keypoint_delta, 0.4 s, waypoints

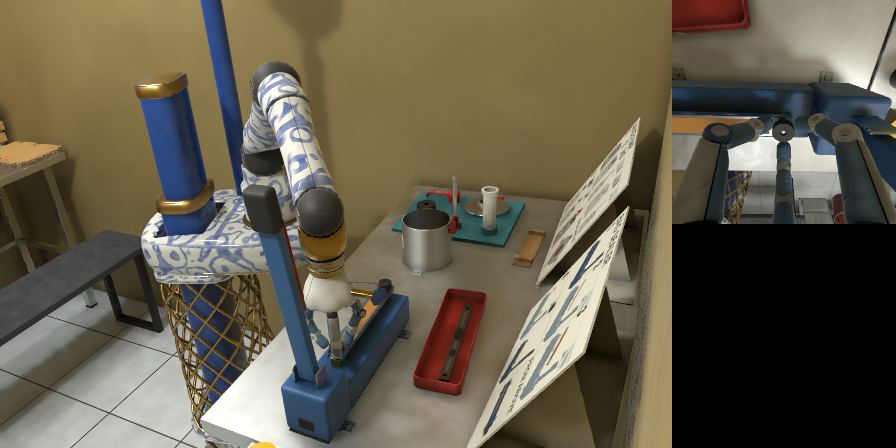R -60 629 794, 0 100 -1, -83 0 -56, 30, tips 0 -23 146, 20 11 146, -20 11 146. Base. Camera 1533, -4 45 89, 100 10 0

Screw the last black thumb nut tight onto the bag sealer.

R500500500466500526535499474t500498501i501501501m499501500 B501500500
